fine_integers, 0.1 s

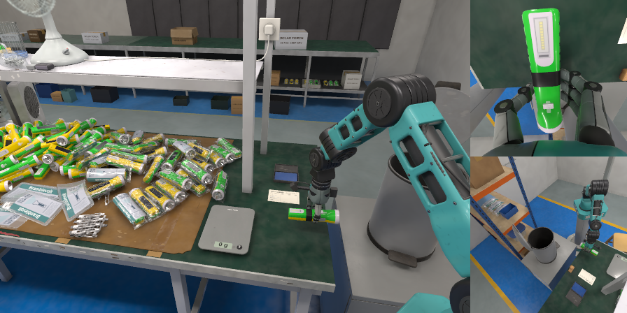R 498 -129 244, 0 -1 -100, 71 -70 1, 32, tips 0 -25 122, 19 21 123, 0 21 123, -19 21 123. Camera 49 505 921, 70 -48 -52, -57 -82 -1
49756,-12913,24376,28931,12072,39,3158,0,-2539,12166,1935,2075,12343,0,2098,12335,-1935,2104,12338

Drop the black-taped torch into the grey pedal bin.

49566,-13560,27705,28943,12082,7,1688,0,-726,11614,1935,1119,12091,0,1177,12113,-1935,1188,12131
